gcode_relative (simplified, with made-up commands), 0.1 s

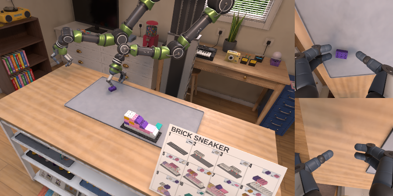R 544 -648 988, 1 -2 -100, -29 96 -2, 47, tips 0 -33 130, 12 32 131, -12 31 131. L 489 -244 947, -2 1 -100, 96 -26 -3, 56, tips 0 37 135, 12 -36 136, -12 -36 135. Base. Camera 1368 353 1662, -73 -30 -61, -44 90 8

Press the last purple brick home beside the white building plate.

T1 G91 G1 X-2.5 Y-8.6 Z-3.1 A0.0 B0.0 C-0.9 S47.3
T2 G91 G1 X-2.8 Y-8.1 Z-3.6 A0.0 B0.0 C-0.6 S55.3
